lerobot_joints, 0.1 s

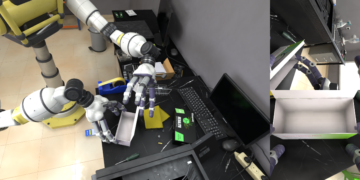R joints 47 33 -39 101 -140 80 -66, 893 -274 43, 59 19 -79, 30 -95 0, 184, tips 29 -106 235, 29 104 235, -29 94 237, -29 -94 237. L joints 67 -6 -31 47 -104 58 -70, 1003 -222 245, 29 -88 -37, -24 -44 87, 202, tips 29 117 235, 29 -117 235, -29 -117 234, -29 117 235. Torso joints 552. Camera 1154 -692 944, -25 61 -76, 88 46 8
{"right_j1.pos": 46.7, "right_j2.pos": 33.1, "right_j3.pos": -39.4, "right_j4.pos": 100.7, "right_j5.pos": -139.7, "right_j6.pos": 80.4, "right_j7.pos": -66.2, "right_grip.pos": 91, "right_thumb_x.pos": 29.5, "right_thumb_y.pos": -105.6, "right_thumb_z.pos": 234.9, "right_index_x.pos": 29.5, "right_index_y.pos": 104.2, "right_index_z.pos": 235.2, "right_middle_x.pos": -29.5, "right_middle_y.pos": 93.6, "right_middle_z.pos": 237.5, "right_ring_x.pos": -29.5, "right_ring_y.pos": -93.6, "right_ring_z.pos": 237.5, "left_j1.pos": 67.4, "left_j2.pos": -6.4, "left_j3.pos": -31.5, "left_j4.pos": 46.9, "left_j5.pos": -103.9, "left_j6.pos": 58.4, "left_j7.pos": -70.2, "left_grip.pos": 100, "left_thumb_x.pos": 29.5, "left_thumb_y.pos": 116.8, "left_thumb_z.pos": 234.5, "left_index_x.pos": 29.5, "left_index_y.pos": -116.9, "left_index_z.pos": 234.5, "left_middle_x.pos": -29.5, "left_middle_y.pos": -116.9, "left_middle_z.pos": 234.5, "left_ring_x.pos": -29.5, "left_ring_y.pos": 116.8, "left_ring_z.pos": 234.5, "t1.pos": 552.0}

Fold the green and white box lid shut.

{"right_j1.pos": 46.7, "right_j2.pos": 33.1, "right_j3.pos": -39.4, "right_j4.pos": 100.7, "right_j5.pos": -139.8, "right_j6.pos": 80.5, "right_j7.pos": -66.2, "right_grip.pos": 84, "right_thumb_x.pos": 29.5, "right_thumb_y.pos": -103.1, "right_thumb_z.pos": 235.9, "right_index_x.pos": 29.5, "right_index_y.pos": 100.2, "right_index_z.pos": 236.2, "right_middle_x.pos": -29.5, "right_middle_y.pos": 99.8, "right_middle_z.pos": 236.4, "right_ring_x.pos": -29.5, "right_ring_y.pos": -99.8, "right_ring_z.pos": 236.4, "left_j1.pos": 68.3, "left_j2.pos": -7.0, "left_j3.pos": -32.6, "left_j4.pos": 47.5, "left_j5.pos": -103.4, "left_j6.pos": 61.8, "left_j7.pos": -65.6, "left_grip.pos": 100, "left_thumb_x.pos": 29.5, "left_thumb_y.pos": 116.9, "left_thumb_z.pos": 234.5, "left_index_x.pos": 29.5, "left_index_y.pos": -116.9, "left_index_z.pos": 234.5, "left_middle_x.pos": -29.5, "left_middle_y.pos": -116.9, "left_middle_z.pos": 234.5, "left_ring_x.pos": -29.5, "left_ring_y.pos": 116.9, "left_ring_z.pos": 234.5, "t1.pos": 552.0}
